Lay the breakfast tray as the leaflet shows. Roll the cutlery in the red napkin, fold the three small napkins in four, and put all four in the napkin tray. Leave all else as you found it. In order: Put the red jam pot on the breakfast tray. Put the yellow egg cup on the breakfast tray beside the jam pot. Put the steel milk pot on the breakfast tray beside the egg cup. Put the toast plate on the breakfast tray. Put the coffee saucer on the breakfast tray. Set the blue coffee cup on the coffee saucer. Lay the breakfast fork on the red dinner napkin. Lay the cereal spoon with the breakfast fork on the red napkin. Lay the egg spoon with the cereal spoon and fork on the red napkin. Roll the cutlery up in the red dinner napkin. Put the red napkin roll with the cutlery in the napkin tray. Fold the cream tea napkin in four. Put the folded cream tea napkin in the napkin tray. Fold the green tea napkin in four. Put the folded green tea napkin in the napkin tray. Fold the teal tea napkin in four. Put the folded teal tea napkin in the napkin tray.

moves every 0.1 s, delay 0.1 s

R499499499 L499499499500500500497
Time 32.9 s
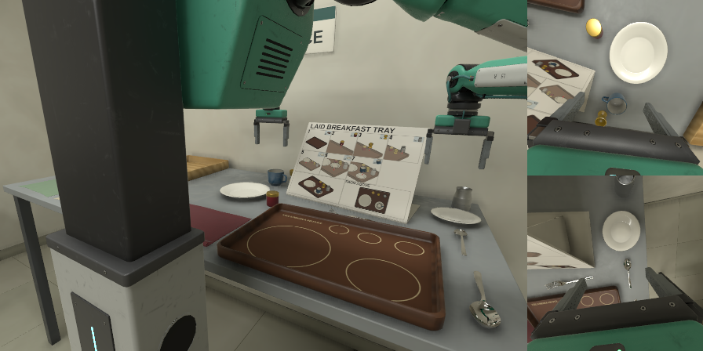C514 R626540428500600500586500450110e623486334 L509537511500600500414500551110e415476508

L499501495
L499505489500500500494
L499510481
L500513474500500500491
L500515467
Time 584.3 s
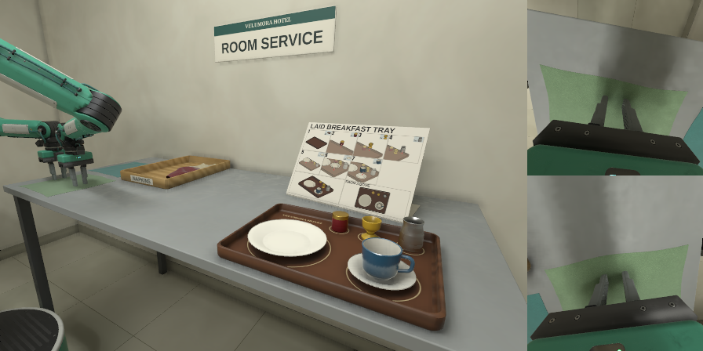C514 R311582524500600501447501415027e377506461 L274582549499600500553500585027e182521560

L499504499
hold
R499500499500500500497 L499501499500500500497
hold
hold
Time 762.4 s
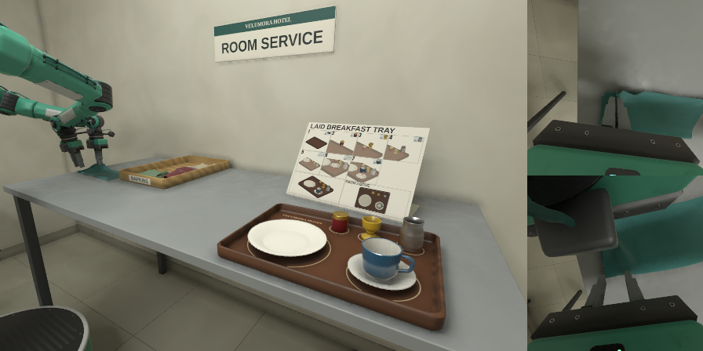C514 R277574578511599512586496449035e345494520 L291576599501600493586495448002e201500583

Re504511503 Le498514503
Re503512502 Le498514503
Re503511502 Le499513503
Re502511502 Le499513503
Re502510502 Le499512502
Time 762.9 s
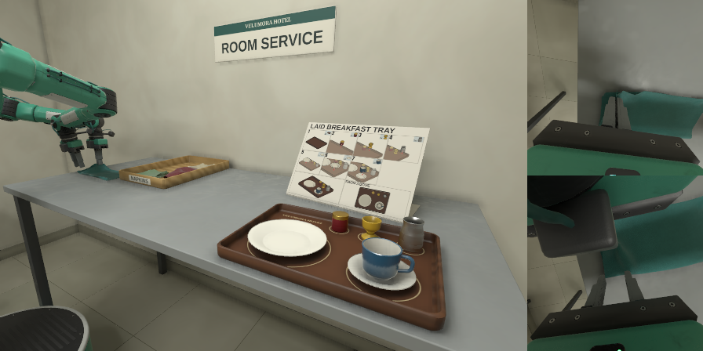C514 R277574578511599512586496449035e348499521 L291576599501600493586495449002e200507585

Re501509502 L500499499e500511502
Re501508501 Le500509502
R500500499e500507501 Le500508501
Re500505501 Le501506501
L501500499
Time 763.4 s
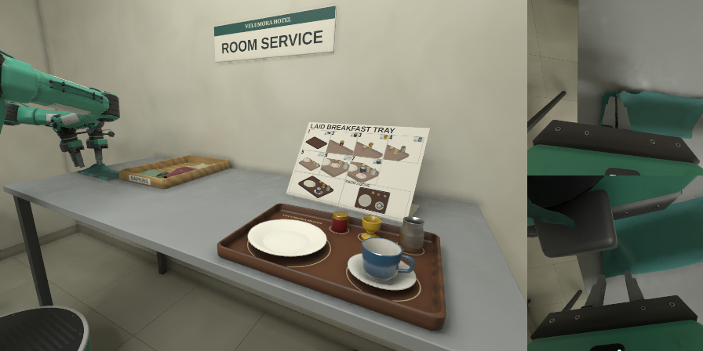C514 R277574578511599512586496449035e349503522 L291576599501600493586495449002e199511585

hold
hold
hold
R497502501501500500500 L501504497501500501500
R494504503502501499500 L502508496502501502500
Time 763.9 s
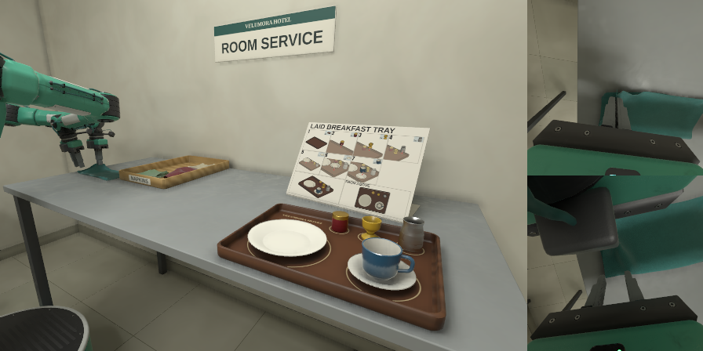C514 R276575579511599512586497449035e348503522 L291577599500600493586496448002e200512585

R494504502 L502510496502501502500
L502509497502500502500
L501508497
L501506497
L501505498500500501500
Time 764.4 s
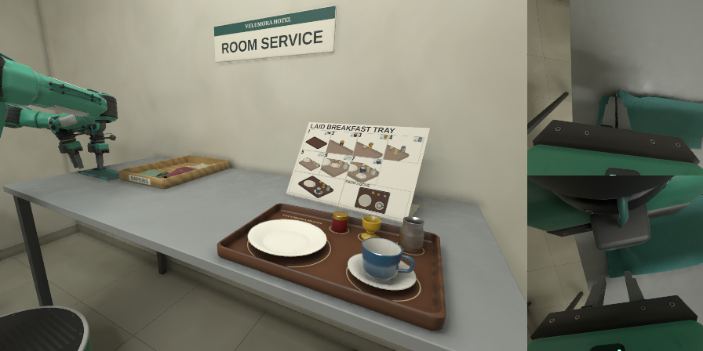C514 R275576579512598513585496448035e346504522 L292582598498600496585499448002e202514585

L501505499
hold
hold
hold
L498501499500500500510
L497501500500500500511
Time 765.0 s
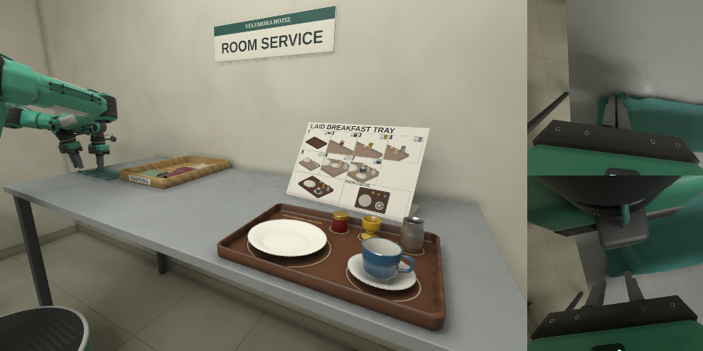C514 R275576579512598513585496448035e346504522 L292583598498600495586500448013e202514585

L497501500
L497501500500500500506
L497501500
L497501500500500501505
L497501501
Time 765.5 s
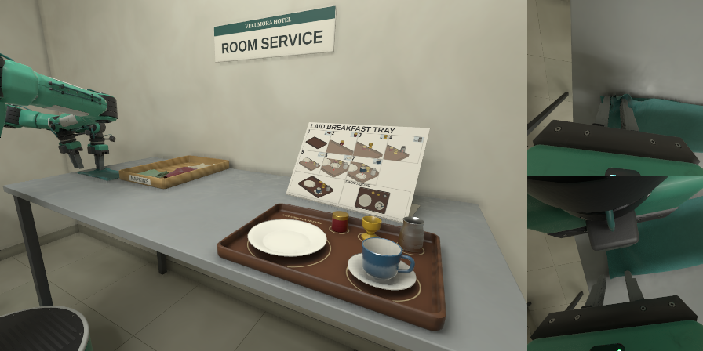C514 R275576579512598513585496448035e346504522 L291583599498600495585499448024e201514585

L497501500500500500500
L497502500499500498500
L498502499498500497500
hold
hold
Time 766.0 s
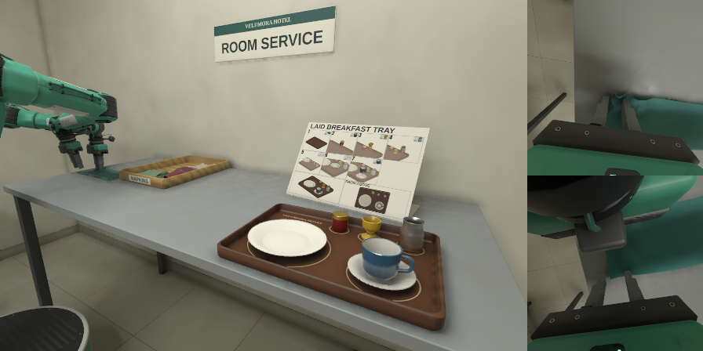C514 R275576579512598513585496448035e346504522 L290583599501600494585496448024e199514585

R501499499 L499502499500500500500
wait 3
R500504500
R500509500500499500500
R500510500
R500508500
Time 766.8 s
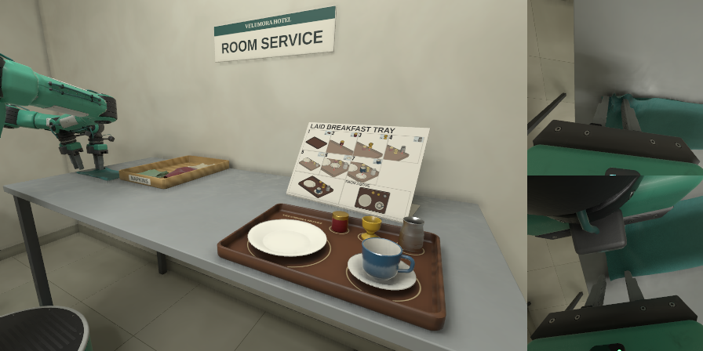C514 R275578579512598513586496449035e345505522 L290583599501600494585496448024e199514585

R500506499
R500506499
R500506499
R500506499
hold
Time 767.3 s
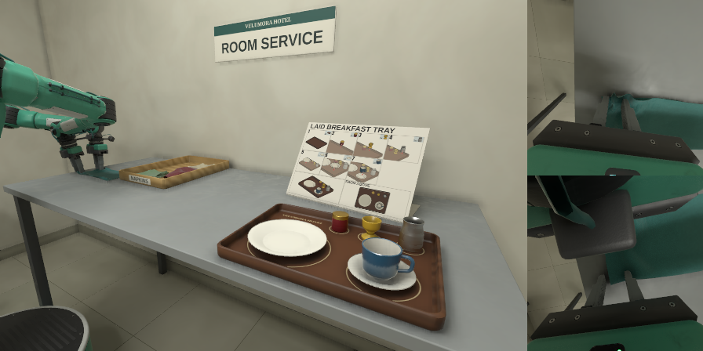C514 R275582579512598513586496449035e344507522 L290583599501600494585496448024e199514585

R501501499
hold
hold
R502501498500500500494 L500503498499500500496
R503501498500500500488 L501503498499500499490
R504501497 L502503497
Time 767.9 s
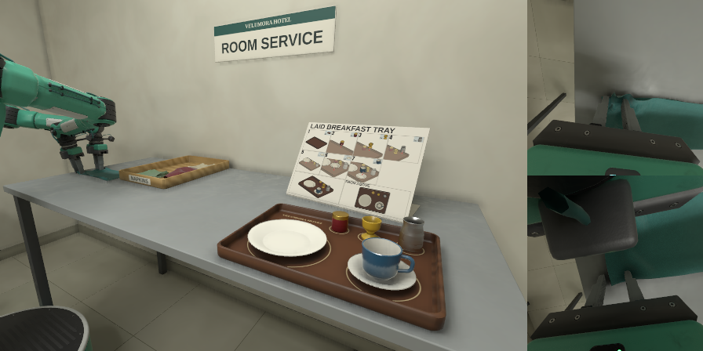C514 R275583579512598513586497449023e345507522 L290583599501600494585496448014e199514585

R504501497500500500493 L502503497499500499497
R504501497 L502503497
R504501498500500500495 L502503497499500499497
R504501498 L502503497499500498500
R504501497500501500496 L502503497498500498497
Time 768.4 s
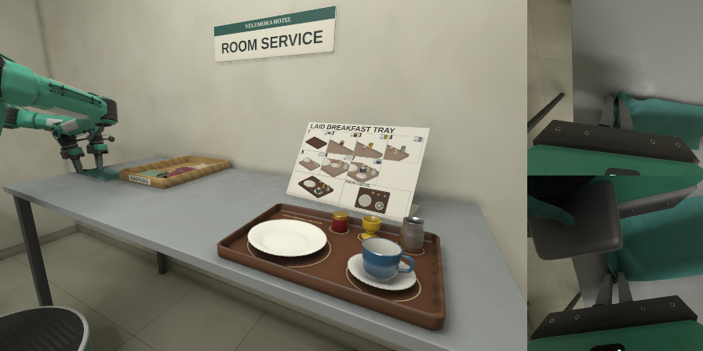C514 R276583578512598513586497449011e347507521 L291583599503600493585494448007e199515584

R504501497 L502503497498500498500
R503502497500500500495 L503503497499500498500
R503502497 L503503497499500498500
R504502497 L502503497
hold
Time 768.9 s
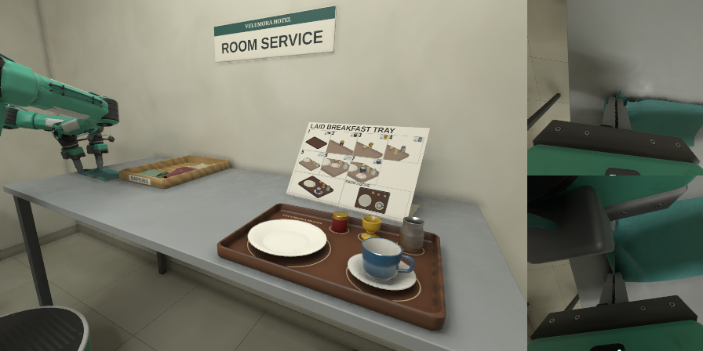C514 R278582578512598514586497449003e348507521 L292583598506599491585490448002e198515584

hold
hold
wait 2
R502498498 L501500497
R502495497 L502496497500500501500
R502491498 L502492497
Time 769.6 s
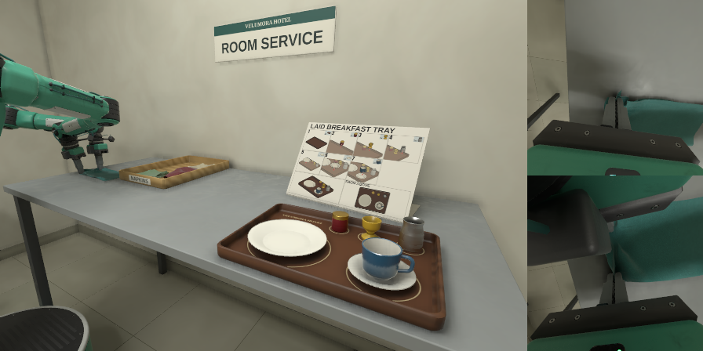C514 R278582577512598513586497449003e349506521 L292582598506599491585490448002e198515584

R502490498499500499500 L502490497501500502500
R502489497 L502489498
R502490498 L502489498501500501500
R502491498 L501490498501500501500
R501492498 L501492498501500502500
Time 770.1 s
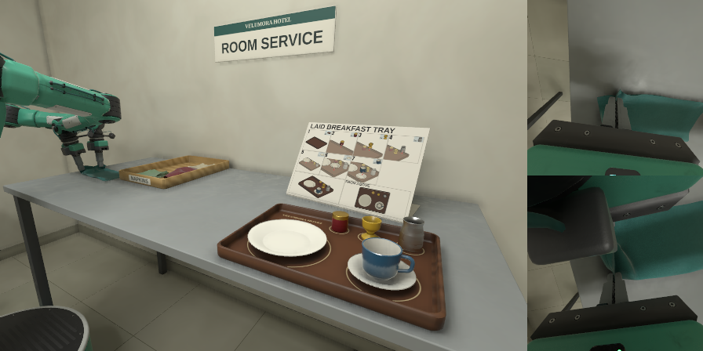C514 R279577577513598512586495449003e350503521 L293577597503600492585493448002e200513585

R501494498 L501494498
L501497499
hold
hold
R497499501 L497499500
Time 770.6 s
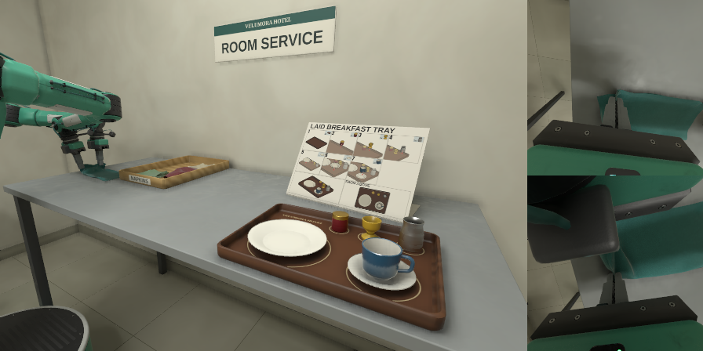C514 R280576577513598512586495449003e351503521 L293576597502600492585494448002e201512586

R494499503 L494498502
R492498503 L492498504
R492498503 L492499504
R493498503 L493499503
R494499503 L494499502
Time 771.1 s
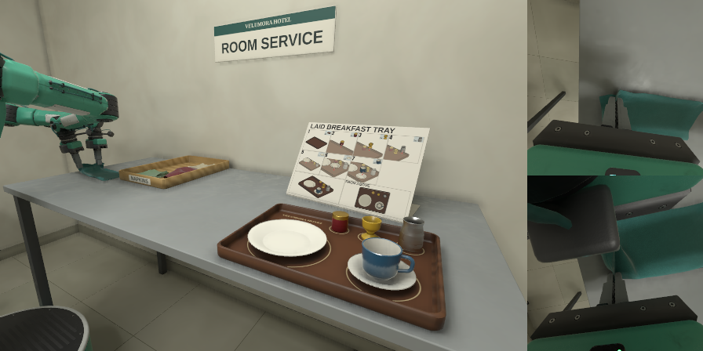C514 R276576579513598512586495449003e346503522 L289576600502600492585494448002e197512585

L496498501
R499499500
hold
hold
R504493496501501501500 L504494496501501501500
R508488493 L508489493502501502500
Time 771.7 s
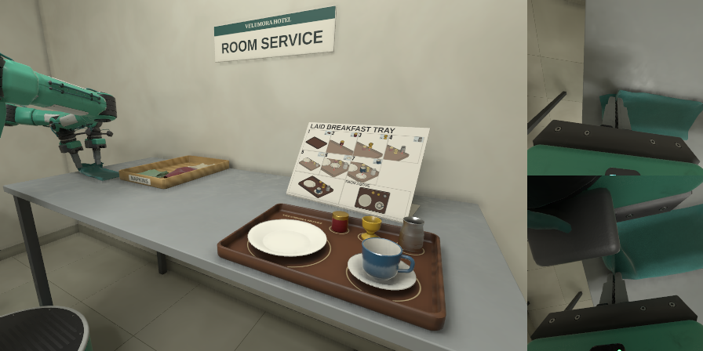C514 R275575579512598513585496448003e346502523 L289575600502600493585495448002e197511585

R512485491502502502500 L512485492502502503500
R512485491502502503500e521499495 L512485492502502503500
R513485491502501503500 L513485491502501503500
R513486490501501503500 L513486490502501503500
R514486490502501504500 L514487489502501503500
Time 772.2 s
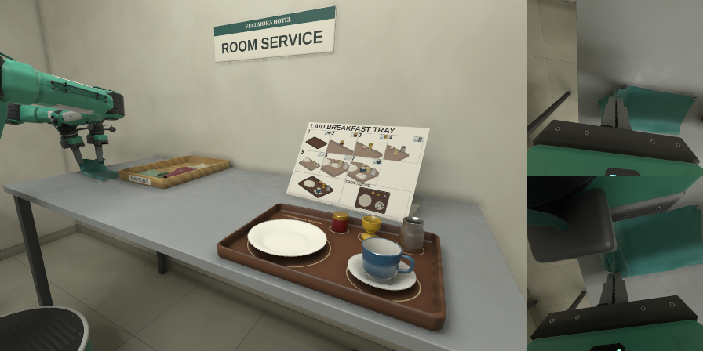C514 R281568576509598516584501446002e357500520 L294568596497600496584501446002e205509587

R515487489502500504500 L515487489502500504500
R516489489502500504500 L516488489502500504500
R517490489502500504500 L517490489502500504500
R517491489503500504500 L517491489503500504500
R517492488503500504500 L517492488503500505500
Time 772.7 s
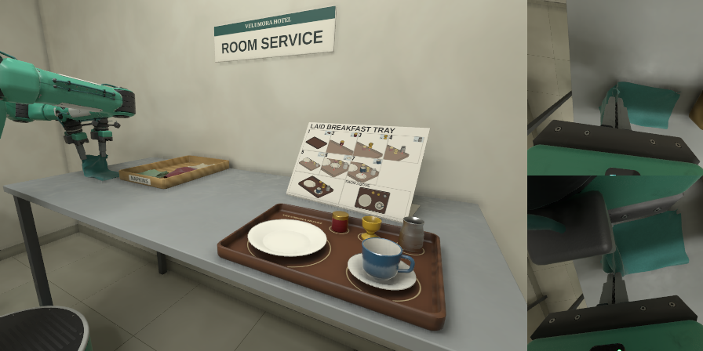C514 R289563571502598519584509446002e371498514 L302563591490600500584508446002e216507589

R517495487503500505500 L517495488503500505500
R517497488503500505500 L517497488504500505500
R517500488503500505500 L517499489504500505500
R516502489503500505500 L516501489503500504500
R516504489503500504500 L515504489502500504500
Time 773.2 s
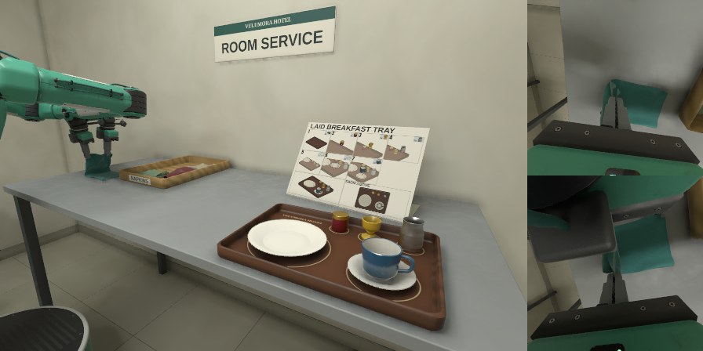C514 R298561565494597525583519447002e384500506 L311562585482598506582519446002e230506588

R515505489502500504500 L515506489502500504500e525498497
R514507489502500504500 L514507490503500504500e526492498
R514509490503500504500 L513507491503500504500e525489498
R512509491503500504500 L512508491502500503500e522494497
R511508492502500503500 L511508492502500503500e520501495
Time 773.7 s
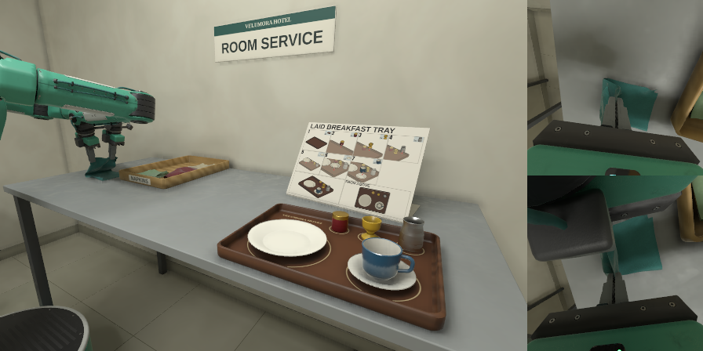C514 R306565560487595530581528448002e394504496 L319565580474596510581527448002e242503587

R510509493501500503500 L510509493502500503500
R509509494502500503500 L509509493502500503500
R508510493502500503500 L508510493502500502500
R509510493502500502500 L508510494502500502500
R509510494502500502500 L508510494502500502500
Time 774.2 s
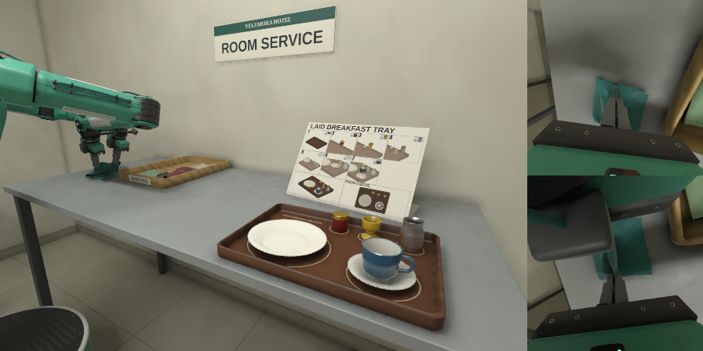C514 R311571556481593533579534449002e399508489 L324571577469594514579533449002e250506584

R508510494502500503500 L508509494502500502500
R507509494 L507509494501500502500
R507508494501500501500 L507508494
R506507495501500501500 L506507495501501501500
R506507495 L506506496
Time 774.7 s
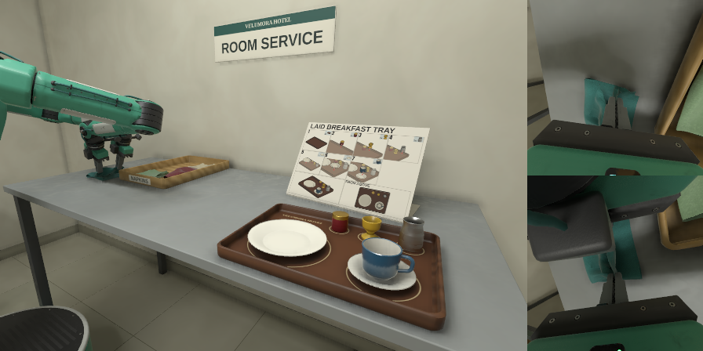C514 R315575554479591535578537450002e403511482 L328576574466593515578537449002e256508581

R506507495 L506506495501500501500
R506507495500500501500 L506506495
R506506495 L506506495
R505505496501500501500 L505506496
R503503497 L502504497500500501500
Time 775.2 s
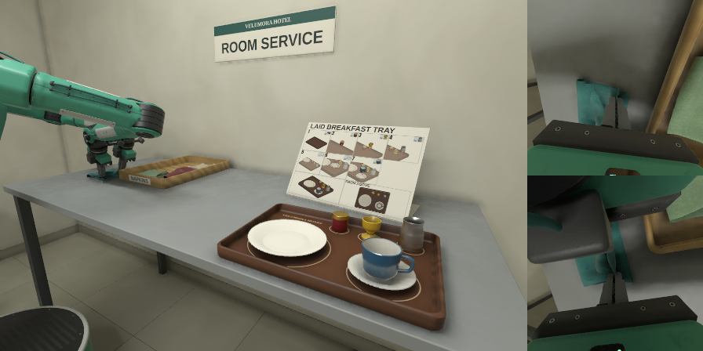C514 R318579551477591535577539450002e406513478 L332579572465592517577538450002e261510578

hold
hold
hold
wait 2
R498500500 L499499500
R498500501
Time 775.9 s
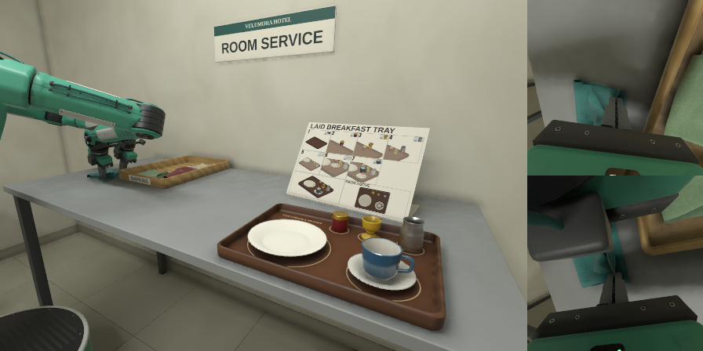C514 R319580551477590536577539450002e406513477 L332580572464592516577539450002e261510578

hold
hold
hold
R499499499500500500512 L499499500500500500512
hold
hold
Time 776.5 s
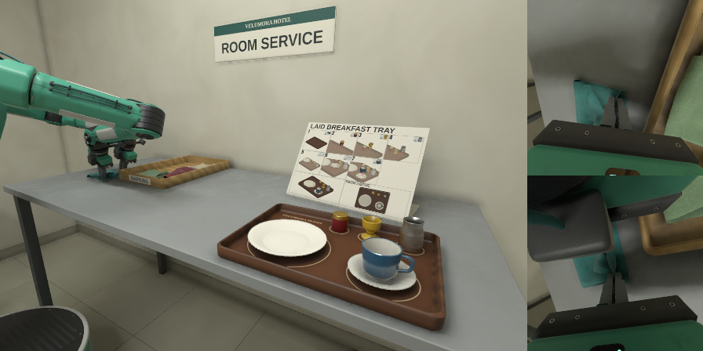C514 R319580551477591536577539450014e406513478 L332580572464592516577539449014e261510578

L499499499
hold
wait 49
R500494499 L500494498
R501489498 L501488498
R502486498 L502486498
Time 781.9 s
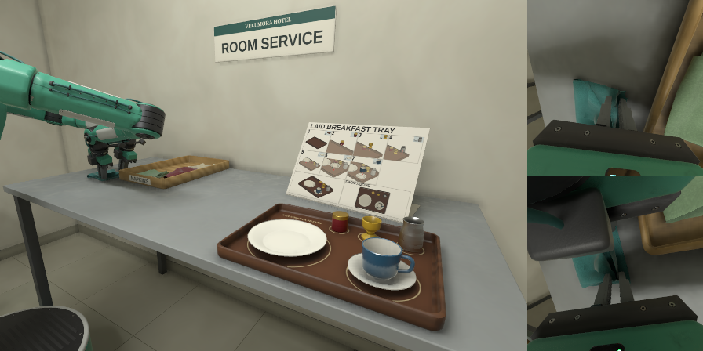C514 R319579551477590536577539450014e406512477 L332579572464592516577539450014e261509578

R500486498 L501487499e503488502
R498486498499499498500 L501486501499500498500
R496486497497499495503 L501485504498499495503
R494486498496499494500 L500486506497499494500
R493486498496499494500 L499486508496499493500
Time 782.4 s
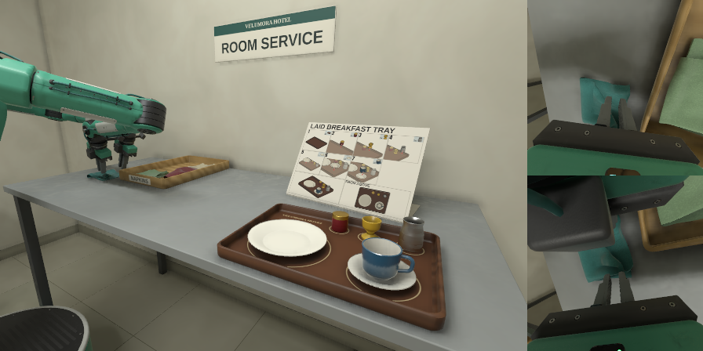C514 R319572550480592533579535450017e406507481 L333572572468594514579535449017e259505580

R493486498496499493500 L499485508496499493500
R493486497496499493503 L499486508496498494503
R493488497497499494500 L500488506497498495500
R495491498498499496500 L499491505497499496500
R498494499498499498500 L500494502498500497500
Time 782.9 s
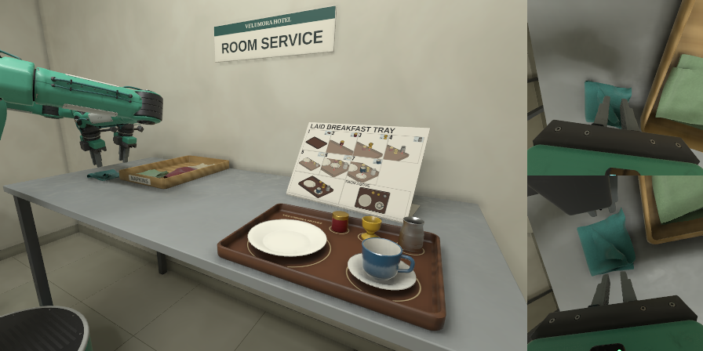C514 R316565550490596527583523450020e401501489 L333566577478597507583522449020e253503584

R499497499
hold
hold
hold
hold
R493500495499500498500 L497500499500498498500
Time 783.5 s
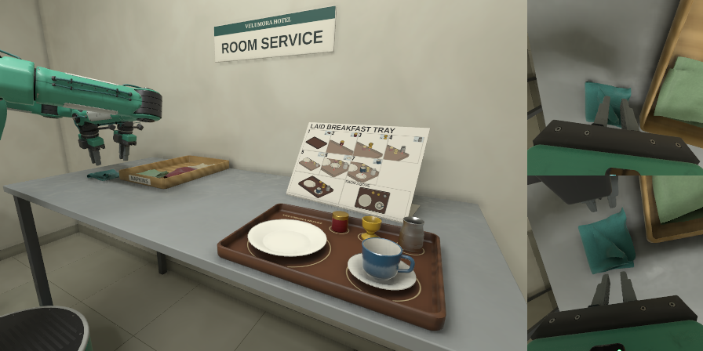C514 R315564549491596525584521450020e401500490 L334565577480598506584520449020e252503584

R485500489498500497504 L496501499500495496504
R476499482497500495500 L493501498499493494500
R471499478495500494503 L493501497499491493503
R468500476495500494500 L492502497499490492500
R468500476495500494500 L493502497499490492500
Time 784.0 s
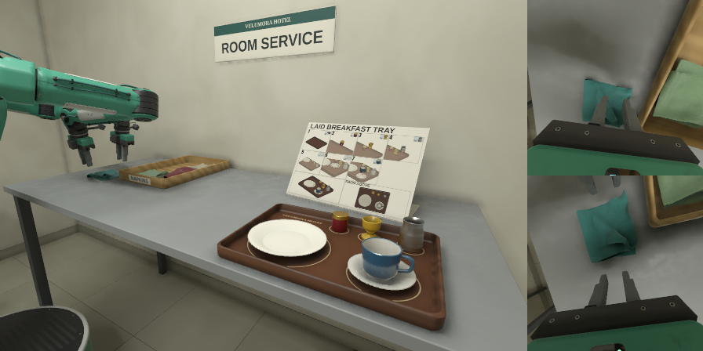C514 R305565542498598520585512449027e391500500 L331566576488599503590512459027e244505586

R472499479495500494500 L494502497499492493500
R477499482496500495503 L495501498499493494503
R483499486497500497500 L496501498499495495500
R488499490498500498500 L497500498500496497500
R494499494 L496501496500495499500
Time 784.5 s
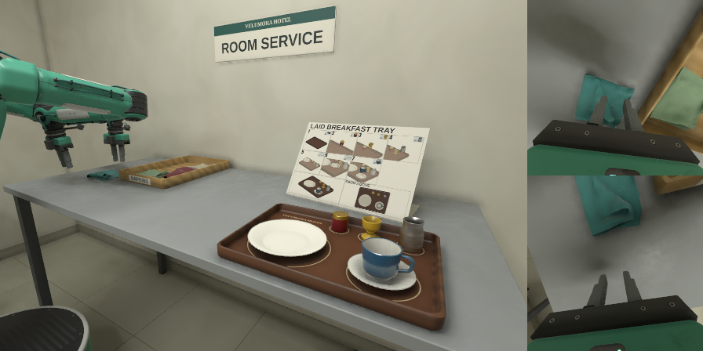C514 R293564533506599513586501448030e380501509 L328567576500600500596500471030e236508587

L494502494500492499500
L490504492500489500500
L487504489500487500500
L484506488500484500500
L483507487500482500500
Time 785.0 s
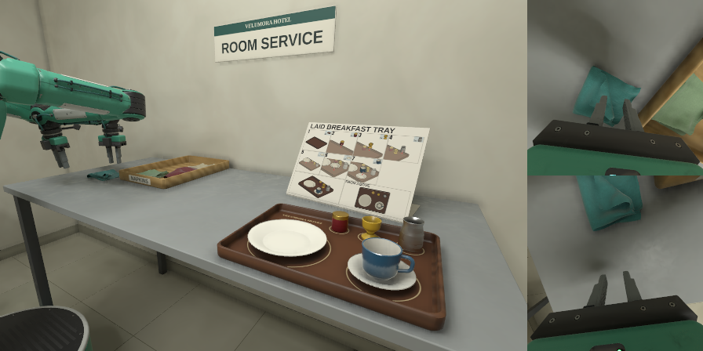C514 R292564532507599512586501448030e379501509 L323569572501600500599499489030e230511587

L484506487500483500500
L486505488500485501500
L488505490500487501500
L490504492500489500500
L492502493500492500500
